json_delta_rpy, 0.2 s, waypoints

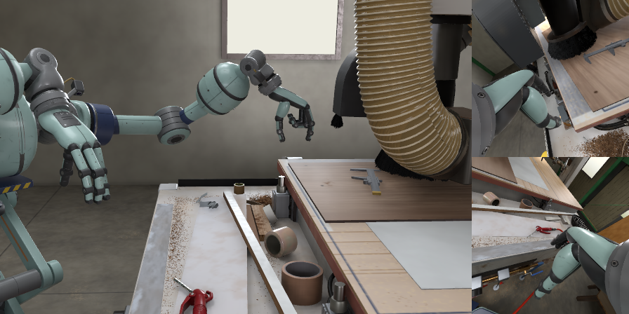R 451 51 167, 0 0 -100, 100 0 0, 96, tips 15 -12 123, 21 106 124, 4 106 125, -13 107 122. L 450 690 162, 10 -4 -99, -66 -75 -3, 35, tips 15 -12 124, 15 -81 126, 6 -43 74, -10 -41 66. Camera 1225 -433 439, -64 73 -24, 75 66 1

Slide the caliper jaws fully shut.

{"right": {"position": {"x": -0.1, "y": 0.0, "z": -0.1}}, "left": {"position": {"x": -0.3, "y": 0.1, "z": -0.3}, "rotation": {"roll": -0.1, "pitch": 0.0, "yaw": 0.1}, "grip": 0.39, "thumb": {"thumb_x": 0.0, "thumb_y": 3.5, "thumb_z": 0.5}, "index": {"index_x": 0.0, "index_y": -4.0, "index_z": 0.5}, "middle": {"middle_x": 0.0, "middle_y": -0.7, "middle_z": -0.6}, "ring": {"ring_x": 0.0, "ring_y": 0.3, "ring_z": -0.6}}}
